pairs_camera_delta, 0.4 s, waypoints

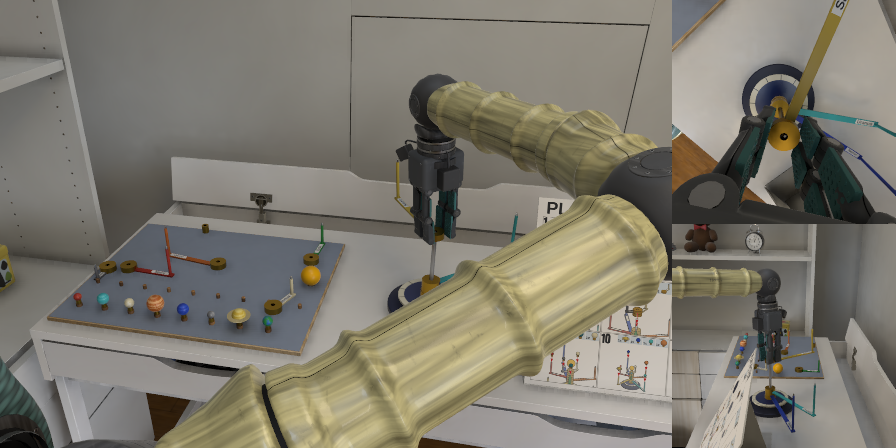R 177 5 1058, 7 87 49, 91 -25 32, 31. Camera 669, 0 -89 -46

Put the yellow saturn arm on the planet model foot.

position x=+2 y=+8 z=+5 rotation rx=-1.7 ry=-1.6 rz=+3.1 grip=-10
